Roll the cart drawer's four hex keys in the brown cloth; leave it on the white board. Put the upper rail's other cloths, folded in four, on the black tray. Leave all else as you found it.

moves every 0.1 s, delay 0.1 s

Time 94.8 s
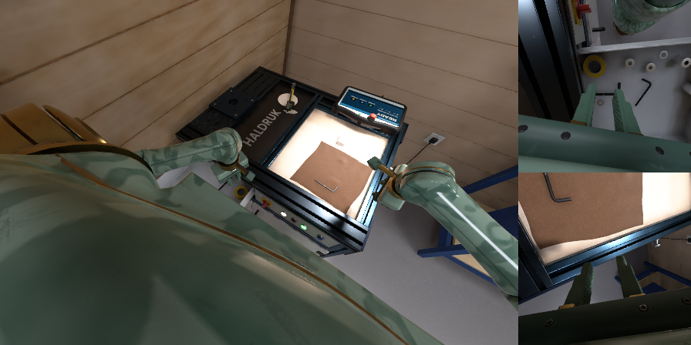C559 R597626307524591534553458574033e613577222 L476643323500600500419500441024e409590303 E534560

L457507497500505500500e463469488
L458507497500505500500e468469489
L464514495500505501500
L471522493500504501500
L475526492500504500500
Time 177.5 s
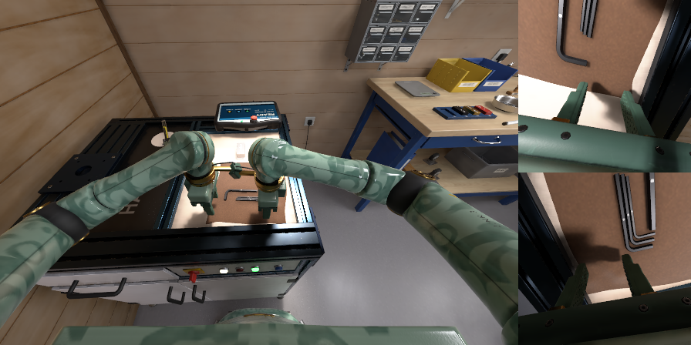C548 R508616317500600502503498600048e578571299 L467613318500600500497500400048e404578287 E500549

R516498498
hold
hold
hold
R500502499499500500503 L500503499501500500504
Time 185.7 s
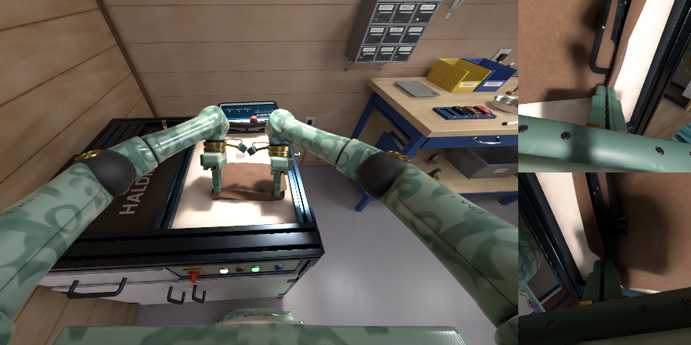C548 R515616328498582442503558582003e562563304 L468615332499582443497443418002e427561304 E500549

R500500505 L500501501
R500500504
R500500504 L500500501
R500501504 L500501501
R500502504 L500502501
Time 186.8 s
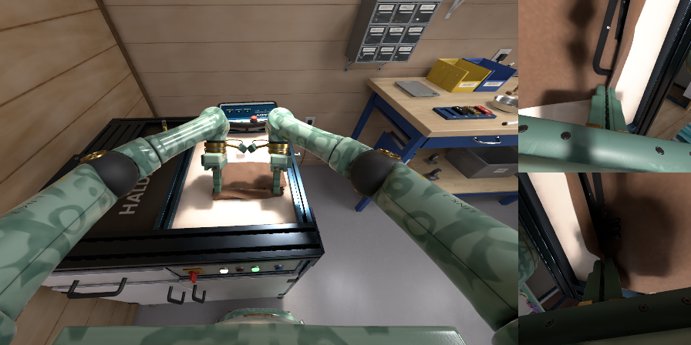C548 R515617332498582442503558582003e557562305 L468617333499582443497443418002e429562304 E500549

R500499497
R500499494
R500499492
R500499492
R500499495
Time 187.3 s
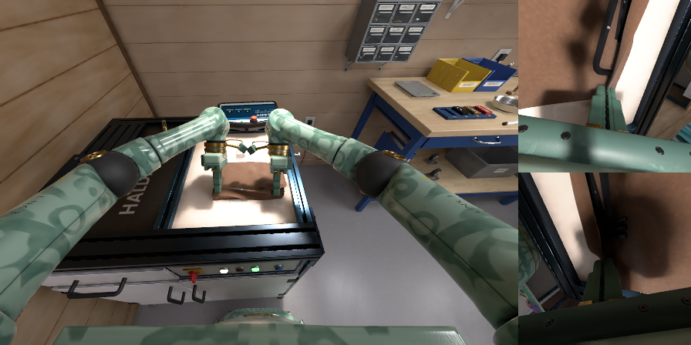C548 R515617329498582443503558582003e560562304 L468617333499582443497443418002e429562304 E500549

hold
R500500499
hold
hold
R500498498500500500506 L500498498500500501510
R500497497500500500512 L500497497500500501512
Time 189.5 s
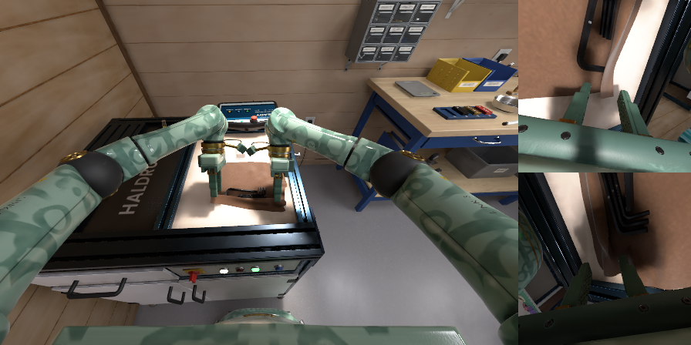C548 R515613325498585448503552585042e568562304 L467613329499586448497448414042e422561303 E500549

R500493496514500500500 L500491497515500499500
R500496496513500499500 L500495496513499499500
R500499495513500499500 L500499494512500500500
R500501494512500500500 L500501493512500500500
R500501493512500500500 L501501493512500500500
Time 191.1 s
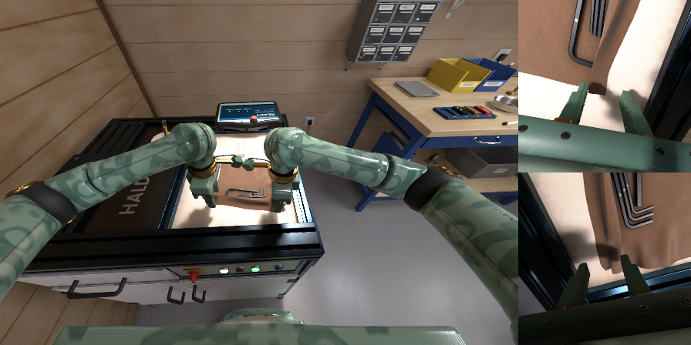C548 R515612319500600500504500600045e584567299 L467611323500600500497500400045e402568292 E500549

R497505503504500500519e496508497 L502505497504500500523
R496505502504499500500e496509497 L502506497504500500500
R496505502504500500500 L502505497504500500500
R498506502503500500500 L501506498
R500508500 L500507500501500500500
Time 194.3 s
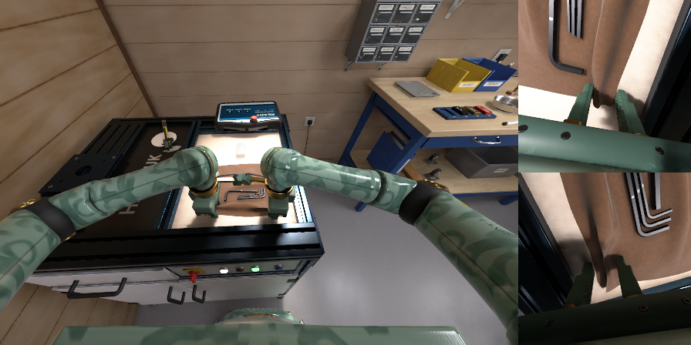C548 R513620317500600506503494600033e583574296 L468620318501600507497507400032e401575287 E500549

R500497505496500500497 L500496504496500500497
R500500505496500500500 L500499506496500500500
R500501503 L501501504
R500502501 L501502501
R500503500 L500503499
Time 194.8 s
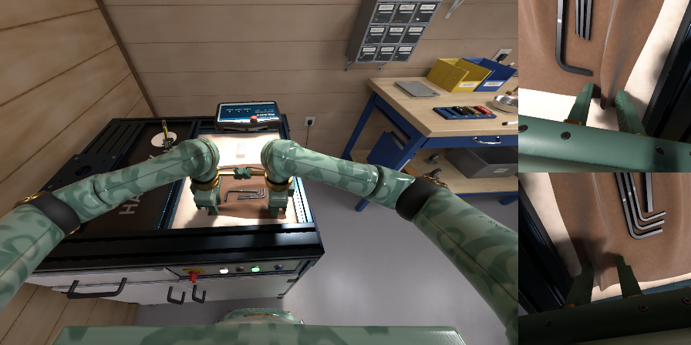C548 R513619319500600499503501600032e582573297 L468619320501600500497500400032e403573289 E500549

R500502499500500500505 L500503499500500500505
R500501500 L500501500
R500501501500500500504 L500501501500500500506
L500501502
R500500501500500500504 L500501502500500500506
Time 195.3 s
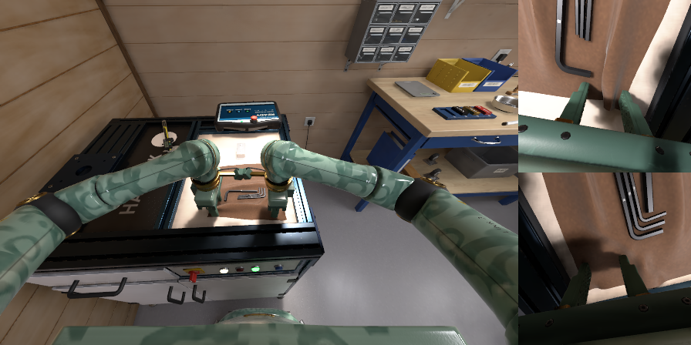C548 R513620319500600499503501600041e582573297 L468620320501600500497500400043e403574289 E500549

L500501502
R500501501500500500505 L499501502500500500506
L499501502
R500500501500500500504 L500501502500500500506
L500501502
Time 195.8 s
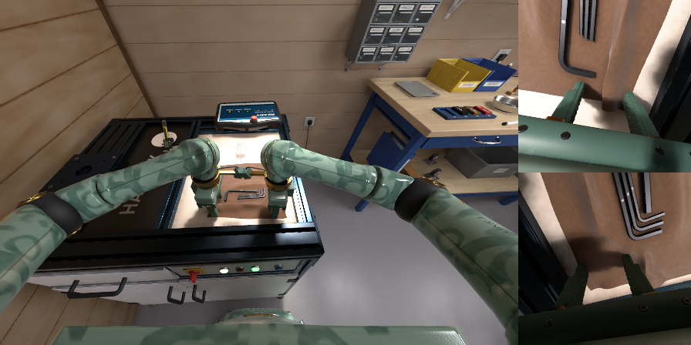C548 R513620320500600499503501600053e581573297 L468620322501600500497500400061e403574289 E500549

R500501501500500500504 L500501502500500501506
R500500501 L500501502
R500500502500500500505 L500501502500500500506
L500501502
R500500501500500500504 L500501502500500500506
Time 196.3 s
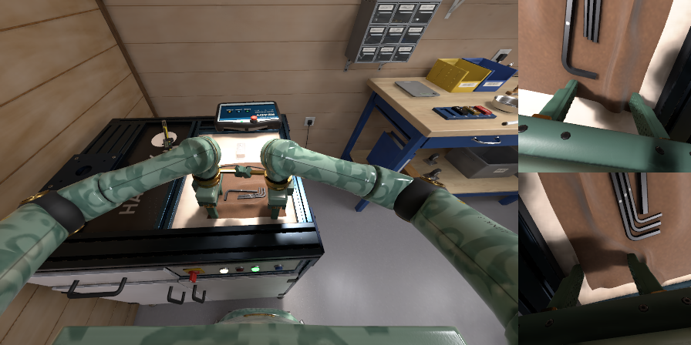C548 R513620320500600500503500600062e581573297 L468620323500600500497500400073e404574290 E500549

L500501502
R500500501 L500501502
hold
hold
hold
R500495499501500500497e501501500 L499495498501500500497
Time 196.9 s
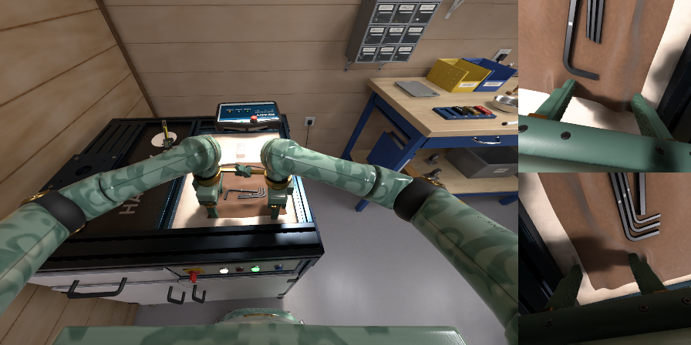C548 R513620321500600500503500600066e581573297 L468620323500600500497500400079e404573290 E500549

R501490498502500500491 L499490496502500500490
R501492496 L500492493502500500490
R500497495501500500485 L501497489502500500486e497502496
R499500495502500500500 L502499488502500500500e497504495
R499500494502500500478 L502499488501500500489
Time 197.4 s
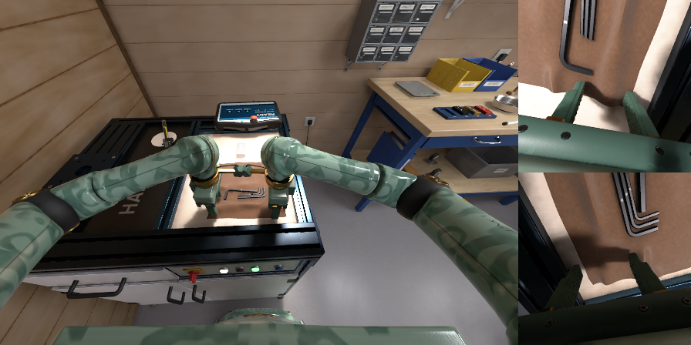C548 R513617320500600502503498600066e582572297 L468617320500600503497503400055e402572289 E500549

R500500494 L501499487501500500500
R501500495501500500500 L501499488
L501500493501500500500
R500500499
hold
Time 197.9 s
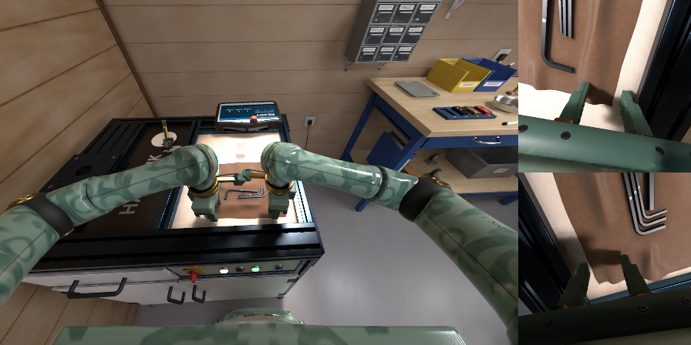C548 R513618317500600505503495600044e583573297 L469617315500600505497505400044e401573288 E500549

hold
R500503496499500500495 L500503498499500500495
R500506493 L500507497498500500500
R500505494499500500500 L500507498
R500503498 L500504499
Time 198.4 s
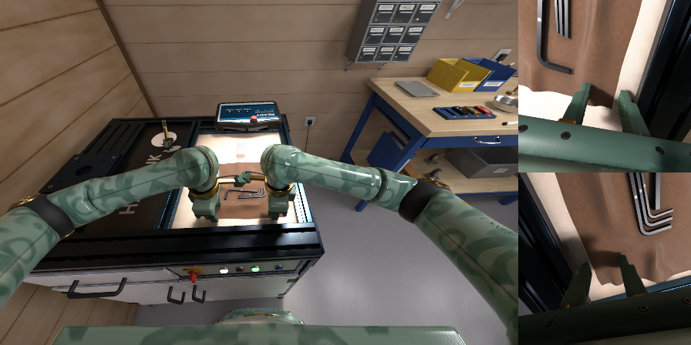C548 R513619316500600504503496600039e583573296 L469618314500600504497504400039e401574288 E500549

R500503500 L500502500
R500502500500500500497 L500502500500500500496
R500501500 L500501500
R500501501500500500496 L500501501500500500497
R500501502 L500501502
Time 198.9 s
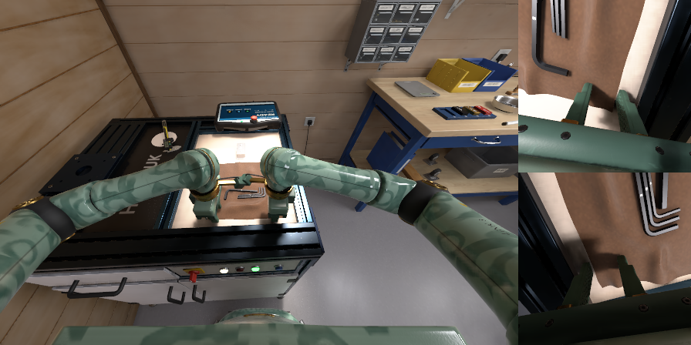C548 R513620315500600503503497600036e583574296 L469620314500600504497504400035e401575287 E500549

R500501503500500500497 L500501502500500500496
L500501503
R500501503500500500496 L500501503500500500497
L500501503
R500501502500500500497 L500501503501500500497
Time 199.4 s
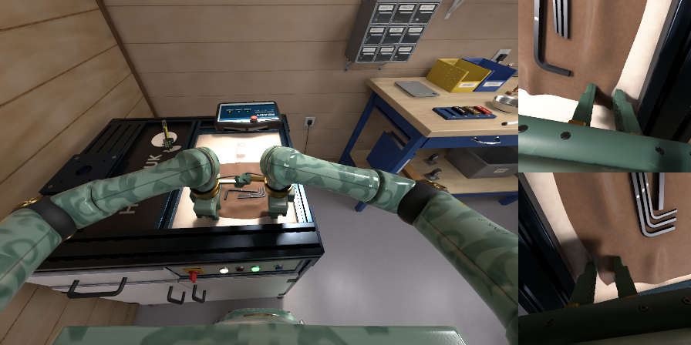C548 R513620317500600503503497600025e582574296 L469620315500600503497503400025e402575288 E500549

R500501502
R500501502 L500501502500500500497
hold
hold
hold
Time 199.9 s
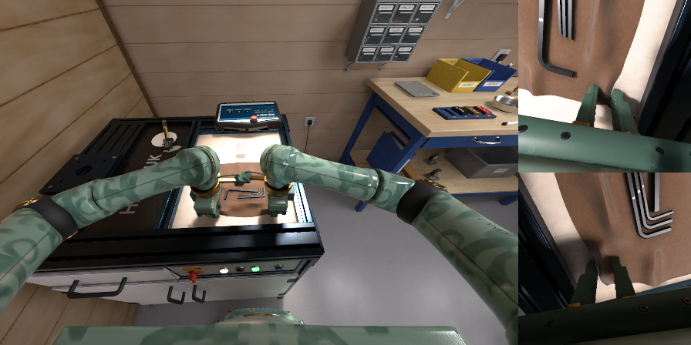C548 R513620317500600503503497600022e582574296 L469620316500600503497503400020e402575288 E500549

hold
R501500501500500500496 L500501501
R501500502500500500490 L500501502500500500493
L500501502
R500500501500500500497 L500501502500500500497
R500500502 L500501502
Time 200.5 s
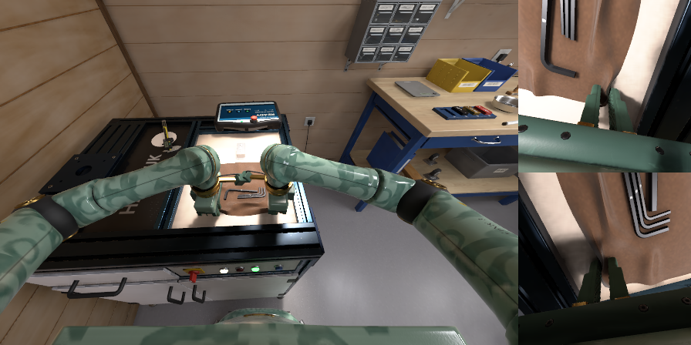C548 R513620318500600503503497600012e582574296 L469620317500600504497504400013e402575288 E500549

R500500502500500500497 L500500502500500500497
R500500502 L500500502
R500500502 L500500502500500500495
L500500502
R500500501
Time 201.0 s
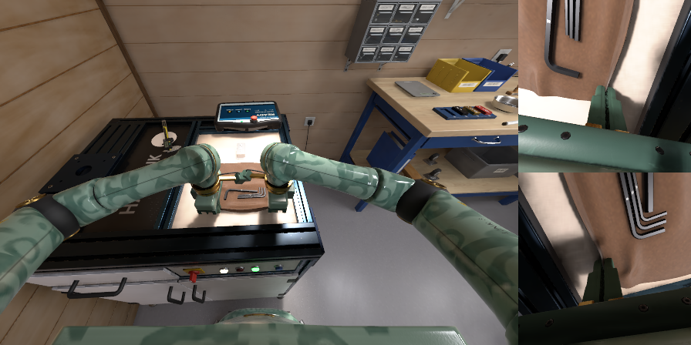C548 R513620319500600503503497600002e582574297 L469620318500600504497504400002e402574288 E500549

R500500501 L501500501
hold
hold
hold
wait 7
R500495500498500500500 L500495501498500500500
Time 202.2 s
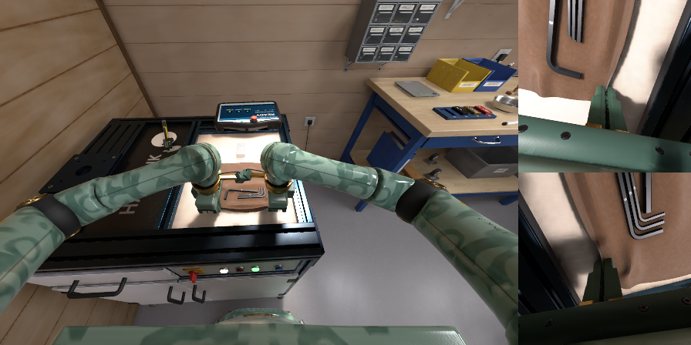C548 R513620319500600503503497600002e582574297 L469620319500600504497504400002e403574288 E500549

R500490501496500500500 L500490501496500500500
R500487501496500500500 L500488502495500500500
R500488501495500500500 L500488503495500500500
R500489504493500500500 L500489505494500500500
R501489506492501500500 L500490507492500500500
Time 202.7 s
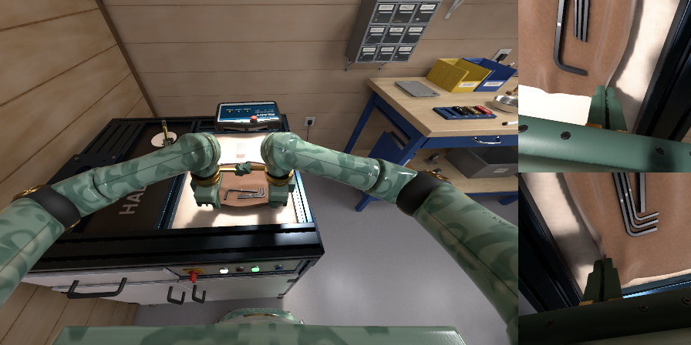C548 R513616320500600496503504600002e581569299 L469615320500600497497497400002e403570292 E500549

R501490507491501501500 L500490508491500500500
R501490507491500501500 L500490508491500500500
R501493507492500500500 L499493508492500500500
R500496507493500500500 L499496508492500500500
R500497507493500500500 L500497508492500501500
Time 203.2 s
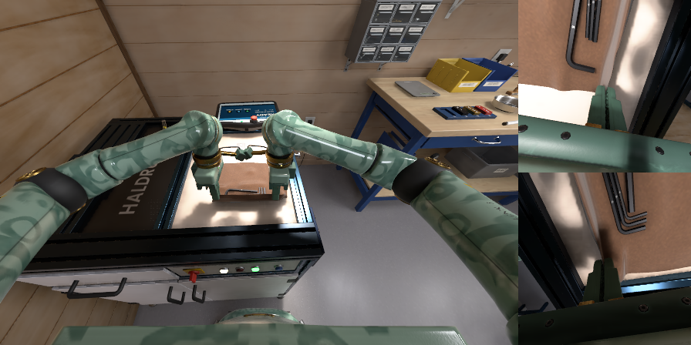C548 R514611323499598481503519598002e578564302 L469610324500598482497482402002e407564296 E500549

R501497508493500500500 L500497508493500501500
R501498508493500500500 L500497508493500500500
R501498507493500500500 L500498508493500500500
R500500508492500500500 L500501509492500500500
R501503509492500500500 L500503509491500500500
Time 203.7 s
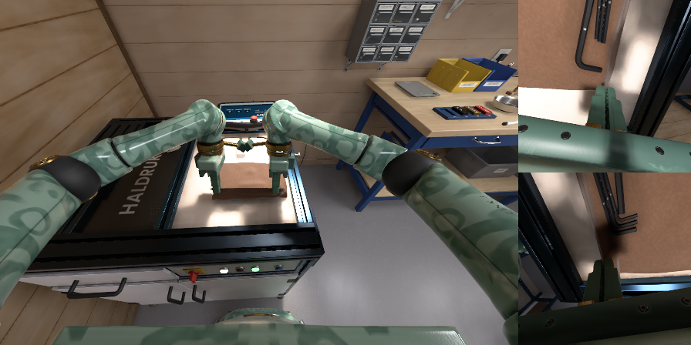C548 R514609328499595468503532595002e573561304 L469609328500595468497468405002e414560301 E500549

R500504509491500500500 L500504510492500501500
R500504508492500500500 L500504509493500501500
R501502505496500500500 L500502504495500500500
hold
hold
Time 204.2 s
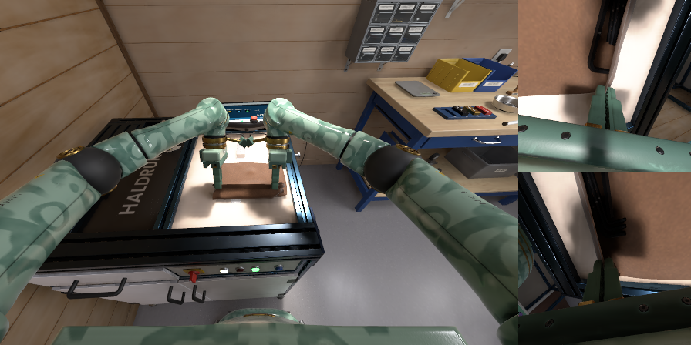C548 R514611332499588453503547588002e564559305 L469611333499588453497453412002e423559304 E500549

hold
R500502501498500500500 L499502502499500500500
R500503502497500500500 L500503503497500500500
R500504503497500500500 L500504503496500500500
R500504503496500500500 L500504503496500501500
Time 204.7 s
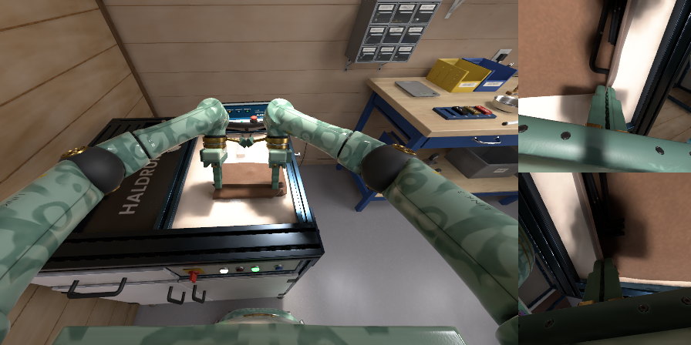C548 R514612333499587451503549587002e562559305 L469612334499587451497451413002e424559304 E500549

R500504503496500500500 L500504503496500501500
R500503503497500500500 L500504504497501500500
R501505503497500500500 L500505503497501500500
R500507503497500500500 L500506502497500500500
R500507503497500500500 L500507502497500500500
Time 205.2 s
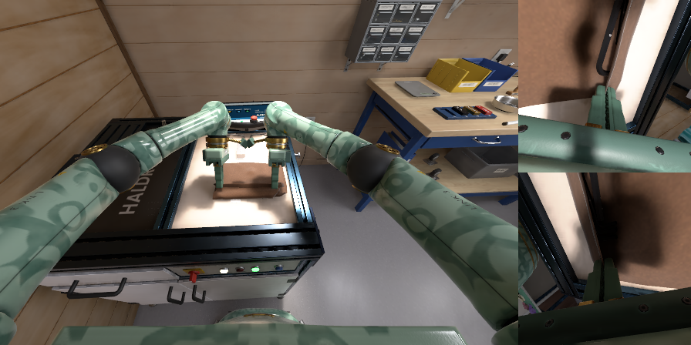C548 R514615335498583444503556583002e554559305 L469614336499583445497445417002e432559305 E500549

R500507502497500500500 L500507502497500501500
hold
hold
hold
hold
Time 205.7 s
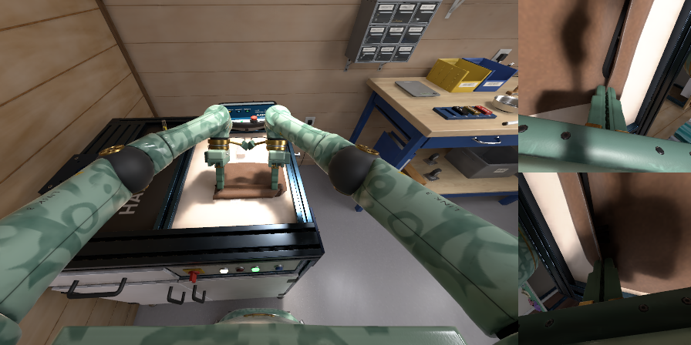C548 R514617336498580441503559580002e546558304 L469617337498581441498441419002e438560306 E500549

hold
hold
hold
hold
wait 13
R500500501503500500505 L500500501503500500510
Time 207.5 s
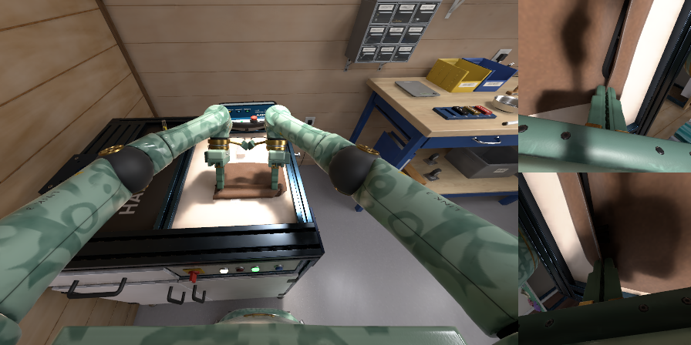C548 R514617336498581441503559581002e546558304 L469617337498581442498441419002e438560306 E500549

R501500502506500500507 L500500502506500500508
R501500502507500500500 L500500502507500499500
R500500502508500500505 L500500502508500499504
R499500502508500500500 L499500502508500500500
R500500502507500500506 L500499502507500500506e488507495
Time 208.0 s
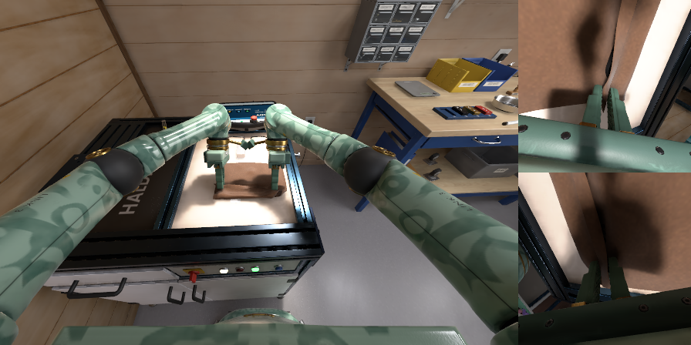C548 R514618337499586448503552586014e555560305 L469617338499586449497449414010e431561305 E500549

R500501502508500500500 L501500502508500500500
R500501503509500500505 L500501503509500500505
R500500503509500500500 L500500503509500499500
R500501503509500500506 L500501503509500499506
R500500503509500500500 L500500503509500500500
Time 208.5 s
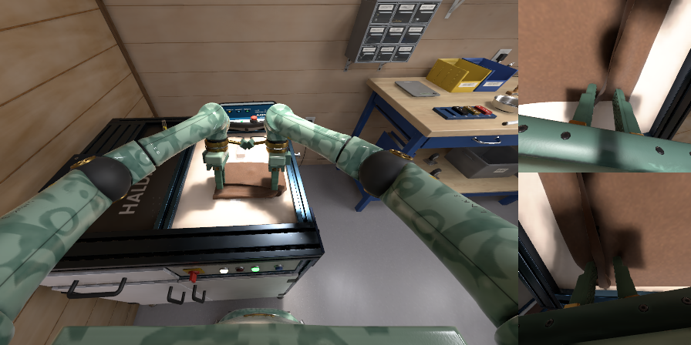C548 R514618339499593464503536593025e563562305 L469617340499594465497465406024e424564302 E500549

R500500503509500500505 L500501503509500500505
R501500503509500500500e509507497 L500501503509500500500
R500500502508500500500 L500500503508500500500
R500500501505500500500 L500499502505500500500
hold
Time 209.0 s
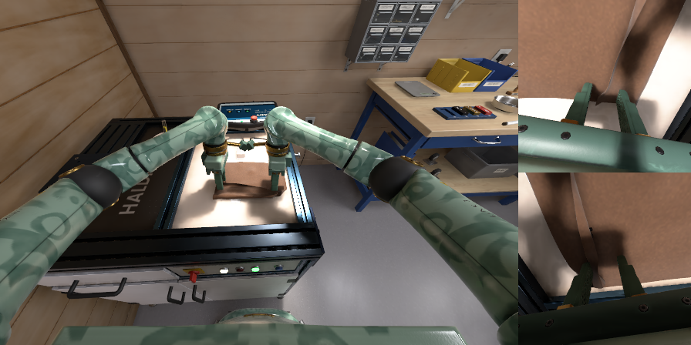C548 R514618341500598481503519598036e569565303 L469618342499598481497481402035e419567300 E500549

hold
hold
R500500504502500500500 L500500503502500499500
R500500508504500500500 L501500507504500499500
R500500509504500500500 L500499509505500500500
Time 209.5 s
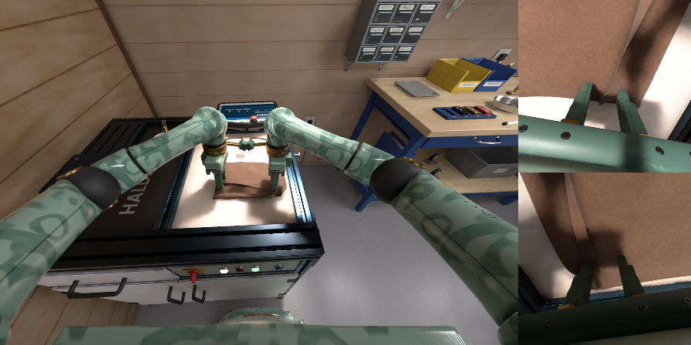C548 R514619342499599484503516599036e569565303 L469618343500599485497485401035e419567300 E500549

R500500509505500500503 L500499510505500500503
R501500509505500500500 L500499510504500500500
R501499510505500500500 L501499509504500500500
R500495512504500500500 L501495511504500500500
R500491513503500500503 L501492513503500500503
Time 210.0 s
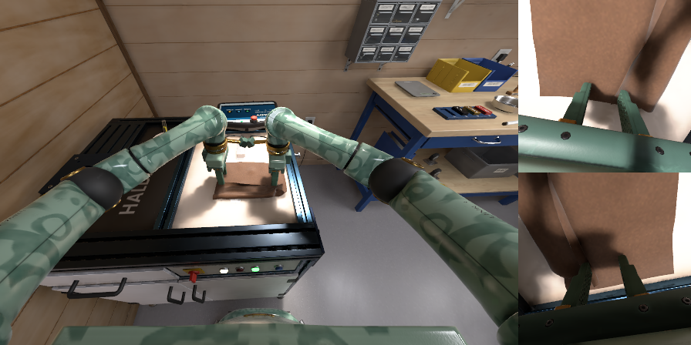C548 R514619348500600492503508600039e569565303 L470618349500600493497493400038e420568300 E500549

R501490514 L502490514503500500500
R501491515502500500500 L502491515
R500495518 L502496518502500500500
R500501521501500500504 L503502520501500500504
R500504522 L503504520
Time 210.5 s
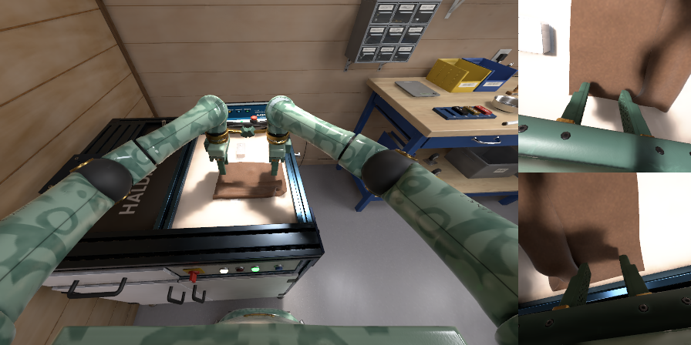C548 R515615357500600495503505600046e564562305 L471614358500600496497496400046e425565303 E500549

R501504521501500499500 L502503519
R500502513 L501502511
L501501503
R500499500
hold
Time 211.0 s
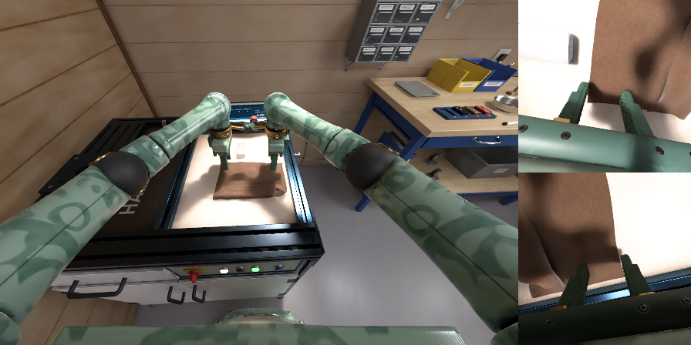C548 R515617364500600495503505600046e554558305 L472616365500600496497496400045e434563305 E500549

hold
hold
R501504502500500500495 L500504503500500500495
R502509504 L501509506
R501508503 L502508504
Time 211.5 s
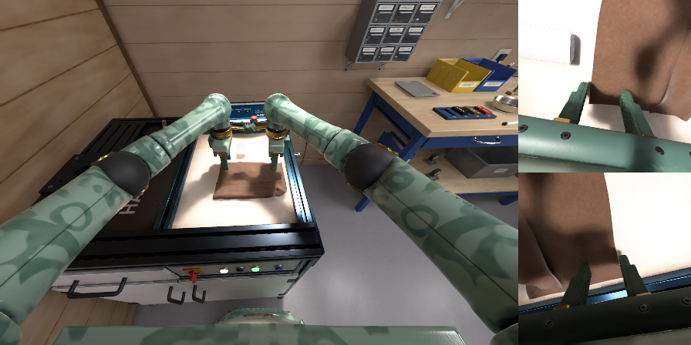C548 R515618365500600496503504600041e553558305 L472617366500600496497496400040e435563305 E500549

R500505500 L501505501
R500503499501500500500 L501503499
R500503499 L500502499
L500502500
hold
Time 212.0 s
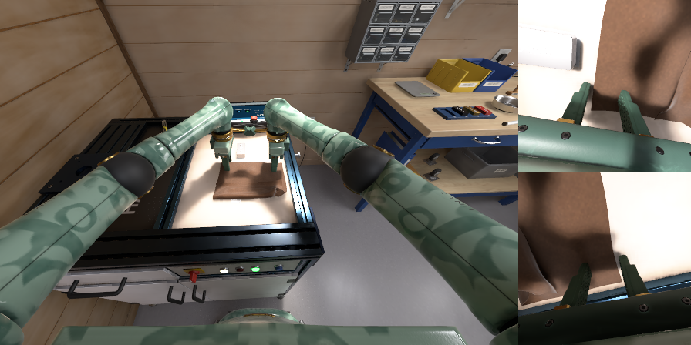C548 R516621365500600496503504600041e552559305 L472620367500600497497497400040e437563305 E500549

hold
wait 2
R500501499499500500496 L500501499500500500497
R500501498499500500493 L500501498500500500493
R500501497 L500501497
R500501496500500501496 L500501497499500500496
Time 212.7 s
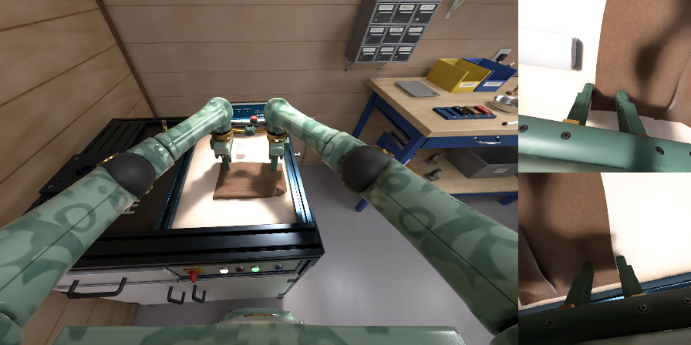C548 R516621365501600496503504600034e552559305 L472620366500600497497497400033e437563304 E500549

R500501495 L500501496
R500501496499500500496 L500501496500500500496
R500501497 L499501496
R500501497500500500496 L499500497499500500496
R500501497 L500500497
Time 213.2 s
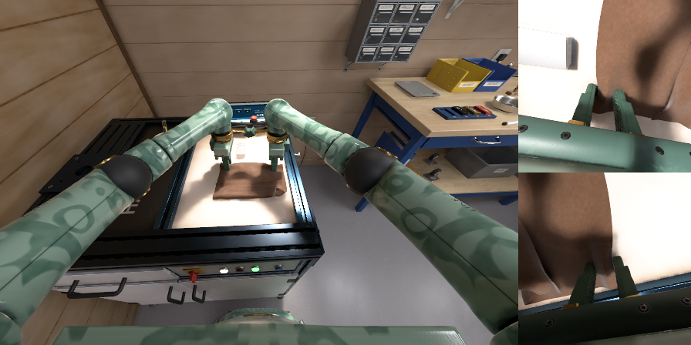C548 R516621364500600496503504600026e554560305 L472620365500600497497497400026e435564304 E500549

R500501497 L501500498500500500500
hold
hold
L500500499
hold
hold
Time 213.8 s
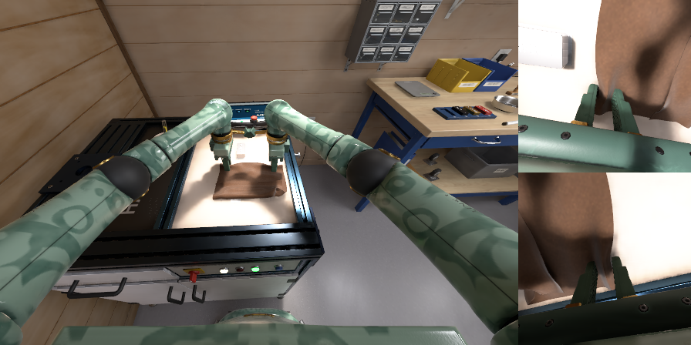C548 R515621363500600496503504600022e556561305 L472620364500600497497497400022e434564304 E500549

hold
R501501499500500500496 L500500499500500500496
R500501498500500500490 L500500498500500500491
R500501497 L500500497
R501501497500500500497 L500500498500500500497
R501501497 L499500498
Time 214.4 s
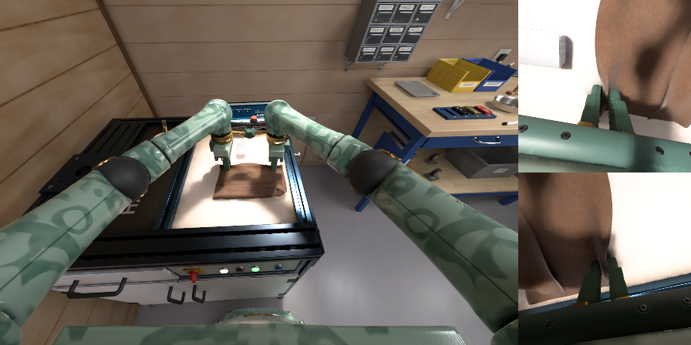C548 R515620362500600496503504600008e556562305 L472620363500600496497497400009e434565304 E500549

R500501498500500500497 L499500498500500500497
R500501497 L500500497
R500500497 L500500497500500500495
R500500497
L500500498
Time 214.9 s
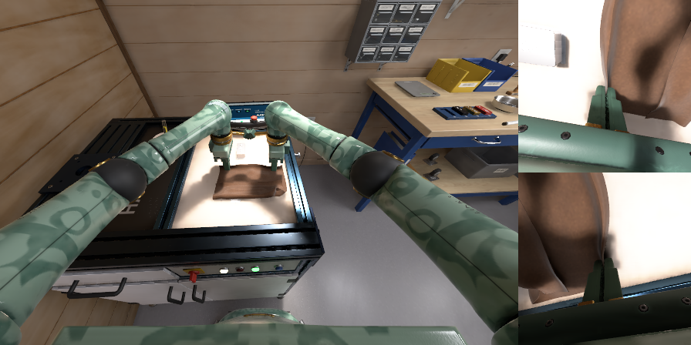C548 R515620361500600496503504600002e558562304 L472620362500600497497497400002e432565303 E500549

R501500498
hold
hold
hold
hold
R499495499 L500495498501500500500
